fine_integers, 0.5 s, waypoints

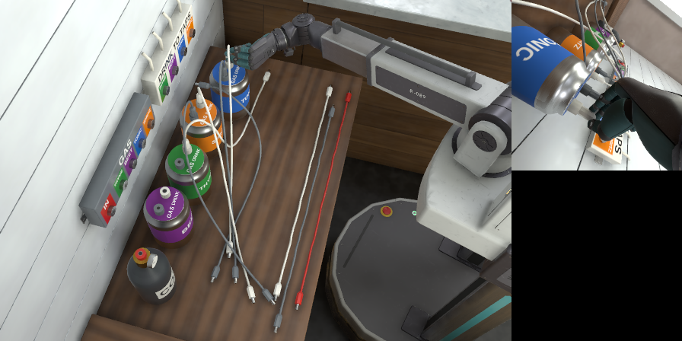R 782 11 983, 94 30 -16, -30 95 -1, 5, tips 13 33 123, 23 56 121, 6 50 124, -8 29 65, -17 31 57. Base. Camera 168 864 2155, 26 -42 -87, -85 -53 0
78176,1058,98288,-2693,17113,2175,485,1269,3283,12259,2347,5585,12144,618,4950,12353,-784,2869,6461,-1695,3103,5662,0,0,0

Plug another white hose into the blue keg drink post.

78329,977,98268,-2676,17212,2173,0,2351,8222,8940,1862,3089,10945,233,2340,10541,-808,2805,6363,-1618,3070,5799,21,-9,-1
